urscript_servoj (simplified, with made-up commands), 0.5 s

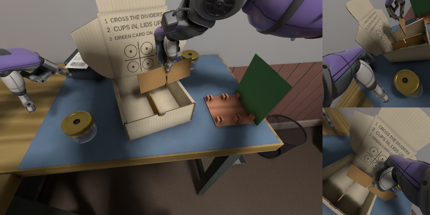R joints 131 45 -93 118 71 -68 55, 507 -70 173, 6 0 -100, 92 40 5, 0, tips 14 40 124, 22 53 125, 5 52 125, -10 42 56. L joints 76 77 -38 126 81 -58 7, 472 228 152, 21 -7 -98, -77 61 -20, 72, tips 15 12 123, 16 -105 124, 6 -43 75, -10 -40 66. Torso joints 438. Base. Camera 161 -11 395, 66 -9 -75, -13 -99 0
right: servoj([2.2917, 0.7829, -1.6209, 2.0592, 1.2461, -1.1881, 0.9638])
right: rq_move(255)
right: set_thumb([0.014, 0.040, 0.124])
right: set_index([0.022, 0.053, 0.125])
right: set_middle([0.005, 0.052, 0.125])
right: set_ring([-0.010, 0.042, 0.056])
left: servoj([1.3280, 1.3429, -0.6549, 2.1970, 1.4214, -1.0161, 0.1307])
left: rq_move(65)
left: set_thumb([0.015, 0.012, 0.123])
left: set_index([0.016, -0.105, 0.124])
left: set_middle([0.006, -0.043, 0.075])
left: set_ring([-0.010, -0.040, 0.066])
set_torso([0.438])
set_base([0.000, 0.000, 0.0000])

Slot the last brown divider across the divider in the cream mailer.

right: servoj([2.2534, 0.5983, -1.6622, 2.0456, 1.0707, -1.2874, 1.3254])
right: set_thumb([0.019, 0.070, 0.108])
right: set_index([0.020, 0.037, 0.117])
right: set_middle([0.005, 0.036, 0.116])
right: set_ring([-0.010, 0.042, 0.057])
left: servoj([1.3286, 1.3440, -0.6536, 2.1971, 1.4239, -1.0153, 0.1299])
left: set_index([0.015, -0.105, 0.124])
left: set_middle([0.006, -0.044, 0.075])
